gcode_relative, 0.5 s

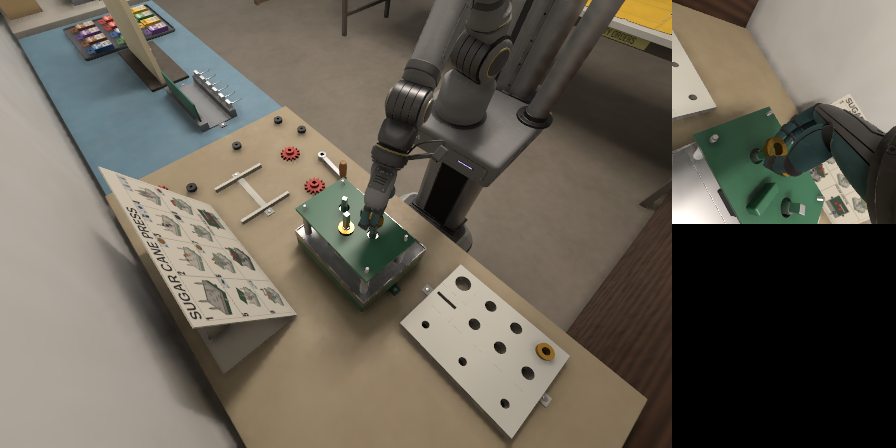R 512 93 216, 0 0 -100, 97 26 0, 26, tips 13 17 104, 17 56 105, 3 55 105. Base. Camera 804 285 718, -38 -40 -83, -71 70 -1

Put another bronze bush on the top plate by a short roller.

G91 G1 X0.7 Y0.4 Z-6.2 A0.0 B0.0 C0.0 S11.1
